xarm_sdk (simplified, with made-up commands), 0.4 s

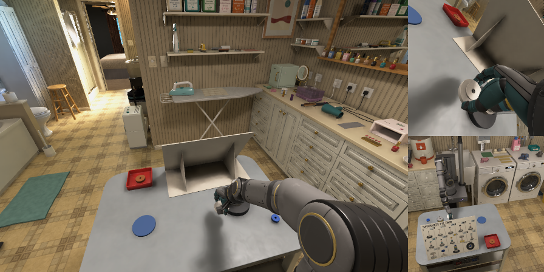R 468 -30 942, 0 0 -100, 99 17 0, 49, tips 13 9 104, 18 70 105, 4 71 105. Base. Camera 27 139 1538, 84 -19 -51, -22 -98 0
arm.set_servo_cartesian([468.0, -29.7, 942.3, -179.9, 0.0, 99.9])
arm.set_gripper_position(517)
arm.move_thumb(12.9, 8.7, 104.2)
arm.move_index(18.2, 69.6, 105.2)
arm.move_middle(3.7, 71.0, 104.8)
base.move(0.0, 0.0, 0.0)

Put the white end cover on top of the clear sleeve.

arm.set_servo_cartesian([493.2, -66.1, 1019.5, -179.9, -0.1, 81.1])
arm.set_gripper_position(365)
arm.move_thumb(13.7, 23.0, 102.5)
arm.move_index(17.9, 60.4, 104.3)
arm.move_middle(3.7, 65.9, 104.1)
base.move(0.1, -0.2, 0.0)
